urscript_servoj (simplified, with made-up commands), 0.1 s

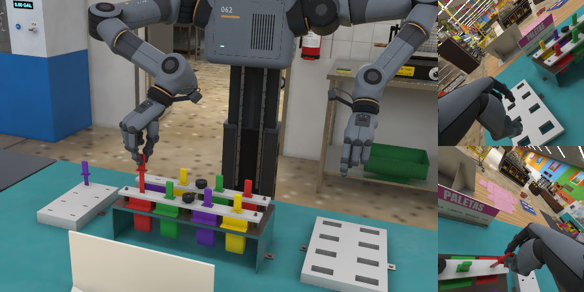R joints 69 51 -85 103 41 -84 112, 623 -144 217, 1 -2 -100, 81 -58 2, 0, tips 17 38 123, 24 56 124, 6 45 63, -14 43 56. L joints 25 105 -66 131 20 -28 81, 462 337 197, 1 0 -100, -100 8 -1, 26, tips 17 -17 123, 26 -76 125, 6 -43 74, -13 -40 67. Torso joints 841. Base. Camera 1538 260 622, -91 -22 -35, -25 97 4
right: servoj([1.2060, 0.8829, -1.4922, 1.8028, 0.7103, -1.4622, 1.9633])
right: rq_move(255)
right: set_thumb([0.017, 0.038, 0.123])
right: set_index([0.024, 0.056, 0.124])
right: set_middle([0.006, 0.045, 0.063])
right: set_ring([-0.014, 0.043, 0.056])
left: servoj([0.4340, 1.8356, -1.1532, 2.2928, 0.3573, -0.4972, 1.4087])
left: rq_move(185)
left: set_thumb([0.017, -0.017, 0.123])
left: set_index([0.026, -0.076, 0.125])
left: set_middle([0.006, -0.043, 0.074])
left: set_ring([-0.013, -0.040, 0.067])
set_torso([0.841])
set_base([0.000, 0.000, 0.0000])

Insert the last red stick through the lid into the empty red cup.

right: servoj([1.1881, 0.8596, -1.5226, 1.7722, 0.6829, -1.4329, 1.9852])
right: set_thumb([0.020, 0.047, 0.120])
right: set_index([0.023, 0.046, 0.120])
right: set_ring([-0.013, 0.043, 0.056])
left: servoj([0.4317, 1.8304, -1.1543, 2.2882, 0.3517, -0.4968, 1.4108])
left: rq_move(183)
left: set_middle([0.006, -0.044, 0.074])
set_torso([0.842])
set_base([0.000, 0.000, 0.0001])
